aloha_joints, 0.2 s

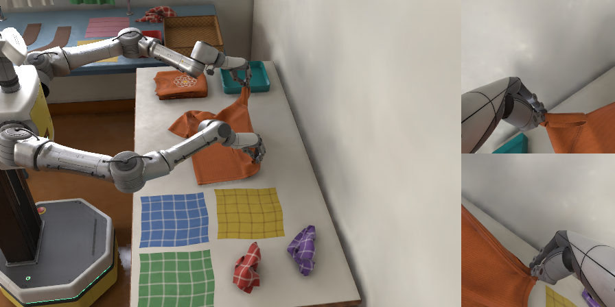R joints 79 43 -62 58 -131 48 -137, 901 -187 85, 34 0 -94, 94 -1 34, 0, tips 18 45 134, 26 55 136, 3 52 134, -11 50 131. L joints 85 41 -74 70 43 -53 63, 917 154 178, 37 -1 -93, -93 2 -37, 0, tips 18 -46 133, 27 -55 136, 6 -43 130, -11 -51 132. Torso joints 538. Base. Camera 592 -1452 1288, 12 73 -68, 99 -15 2
[1.491, 0.718, -1.293, 1.230, 0.756, -0.918, 1.104, 0.00, 0.018, -0.046, 0.133, 0.027, -0.055, 0.136, 0.006, -0.043, 0.130, -0.011, -0.051, 0.132, 1.381, 0.749, -1.090, 1.008, -2.285, 0.829, -2.391, 0.00, 0.018, 0.045, 0.134, 0.026, 0.055, 0.136, 0.003, 0.052, 0.134, -0.011, 0.050, 0.131, 0.538, 0.000, 0.000, 0.000]

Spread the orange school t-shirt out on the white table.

[1.471, 0.678, -1.294, 1.145, 0.724, -0.852, 1.098, 0.00, 0.024, -0.086, 0.108, 0.017, -0.026, 0.120, 0.005, -0.038, 0.127, -0.011, -0.052, 0.132, 1.375, 0.705, -1.090, 0.919, -2.282, 0.776, -2.426, 0.00, 0.024, 0.088, 0.107, 0.018, 0.028, 0.121, 0.006, 0.041, 0.128, -0.011, 0.052, 0.132, 0.539, 0.000, 0.000, 0.000]
